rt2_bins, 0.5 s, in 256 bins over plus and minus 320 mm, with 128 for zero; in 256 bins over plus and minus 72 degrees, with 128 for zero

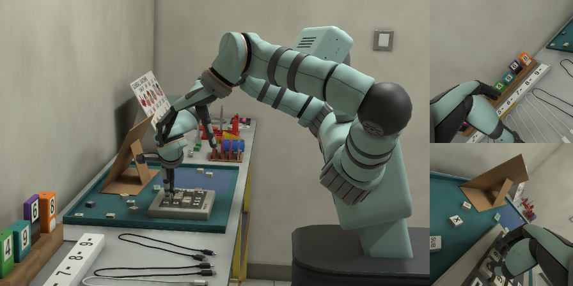R 551 -170 63, 0 -11 -99, 9 -99 11, 21, tips 12 23 104, 18 57 105, 3 57 105. L 438 351 317, 0 0 -100, -100 0 0, 81, tips 13 10 103, 18 -89 104, 3 -90 105. Base. Camera 279 1694 616, 8 -97 -22, -100 -9 3

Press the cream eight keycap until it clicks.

0 128 128 127 128 128 128 176 128 127 128 128 129 128 128 129 128 128 128 128 128 128 128 0 128 128 128 128 128 128 128 128 128 128 128 128
